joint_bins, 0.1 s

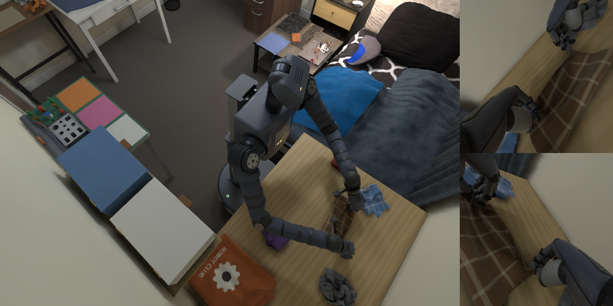R joints 33 20 -27 78 37 -66 -10, 628 -170 11, -3 -1 -100, 87 49 -3, 0, tips 14 52 119, 21 56 125, 4 54 124, -13 51 122, -27 53 109. L joints 35 15 -49 89 18 -71 30, 571 37 10, -3 2 -100, -95 31 4, 0, tips 17 -52 120, 19 -58 126, 3 -52 124, -13 -49 121, -27 -51 109. Torso joints 721. Base. Camera 301 -566 1310, -29 33 -90, 79 62 -3

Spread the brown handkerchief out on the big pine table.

128 128 128 127 130 128 126 0 128 128 128 128 128 128 128 128 128 128 128 128 128 128 128 128 128 128 128 128 128 128 0 128 128 128 128 128 128 128 128 128 128 128 128 128 128 128 128 128 128 128
